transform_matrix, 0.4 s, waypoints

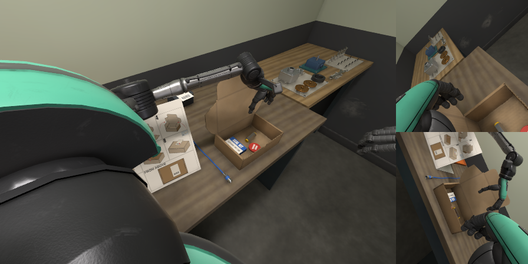R 588 -99 247, 29 17 -94, -29 95 8, 88, tips 15 -4 124, 21 98 126, 4 98 125, -12 99 122, -28 99 105. L 607 272 206, 8 5 -100, -98 19 -6, 81, tips 15 2 124, 21 -95 125, 4 -95 125, -12 -95 122, -28 -96 106. Base. Head 46 46. Camera 60 58 613, 48 50 -72, 72 -70 -1
right matrix: -0.912 -0.289 0.293 0.588 -0.250 0.954 0.165 -0.099 -0.327 0.077 -0.942 0.247; gripper: 0.088; thumb: 0.015 -0.004 0.124; index: 0.021 0.098 0.126; middle: 0.004 0.098 0.125; ring: -0.012 0.099 0.122; little: -0.028 0.099 0.105
left matrix: -0.186 -0.980 0.075 0.607 -0.981 0.190 0.049 0.272 -0.062 -0.065 -0.996 0.206; gripper: 0.081; thumb: 0.015 0.002 0.124; index: 0.021 -0.095 0.125; middle: 0.004 -0.095 0.125; ring: -0.012 -0.095 0.122; little: -0.028 -0.096 0.106
base: 0.000 0.000 0.000
head: 0.800 0.799

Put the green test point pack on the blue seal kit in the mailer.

right matrix: -0.911 -0.289 0.293 0.588 -0.250 0.954 0.165 -0.099 -0.327 0.077 -0.942 0.247; thumb: 0.015 -0.005 0.124; middle: 0.004 0.099 0.125; ring: -0.013 0.098 0.122; little: -0.028 0.098 0.106
left matrix: -0.143 -0.988 0.055 0.556 -0.983 0.149 0.110 0.339 -0.117 -0.038 -0.992 0.347; gripper: 0.082; thumb: 0.015 0.001 0.124
